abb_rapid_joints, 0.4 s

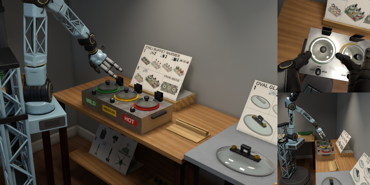R joints -66 1 -37 135 -11 16 101, 535 244 237, 44 17 -88, 45 -89 6, 77, tips 0 -51 176, 30 125 157, 0 49 178, -30 123 159. Torso joints 463. Base. Camera -287 -1910 1066, 41 82 -39, 90 -44 0
MoveAbsJ [-66.0,1.2,-37.2,134.8,-10.8,16.4,100.8], vmax, fine, tool0;
g_MoveTo 76.9;
Set_thumb [0.0,-51.1,175.5];
Set_index [30.3,124.8,156.7];
Set_middle [0.0,49.2,177.6];
Set_ring [-30.3,122.5,159.0];
Set_torso [462.5];
Set_base [0.0,0.0,0.0];

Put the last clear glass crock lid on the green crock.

MoveAbsJ [-60.7,-9.9,-28.4,137.0,-23.0,25.7,112.3], vmax, fine, tool0;
g_MoveTo 80.5;
Set_thumb [0.0,-53.2,175.5];
Set_index [30.3,124.9,156.6];
Set_middle [0.0,50.7,177.6];
Set_ring [-30.3,125.3,156.3];
Set_base [0.3,0.1,0.0];
